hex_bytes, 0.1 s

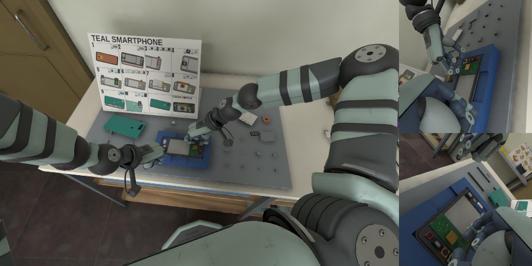R -7 572 319, -1 100 -6, -100 0 7, 7, tips 15 25 91, 15 54 91, 5 37 62, -8 34 55. L -131 537 226, 1 100 2, -70 2 -71, 0, tips 18 -37 67, 14 -40 105, 5 -36 62, -8 -33 56. Base. Head -18 57. Camera 630, 0 84 54, 100 0 0

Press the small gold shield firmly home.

73776E7E17F87F38F6F148008008008008008008008008008008008008247218078718027FFFFC800800800800800800800800800800800800800800800800800
